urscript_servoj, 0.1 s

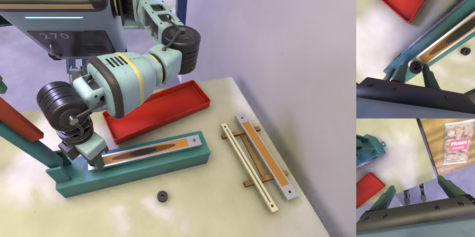R joints 148 31 -92 102 -65 96 -108, 464 -115 242, 0 0 -100, 0 -100 0, 110. L joints 124 26 -86 80 91 -95 -167, 590 138 104, 0 1 -100, 66 75 1, 38. Torso joints 338. Base. Camera 874 311 636, -60 8 -79, 8 100 4
servoj([2.5916, 0.5369, -1.6082, 1.7810, -1.1371, 1.6821, -1.8802]) # right
rq_move(0) # right
servoj([2.1694, 0.4464, -1.5083, 1.3984, 1.5880, -1.6633, -2.9070]) # left
rq_move(167) # left
set_torso([0.338])
set_base([0.000, 0.000, 0.0000])

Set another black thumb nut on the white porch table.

servoj([2.1696, 0.4464, -1.5083, 1.3986, 1.5881, -1.6637, -2.9079]) # left
rq_move(248) # left
set_base([0.000, 0.000, -0.0002])
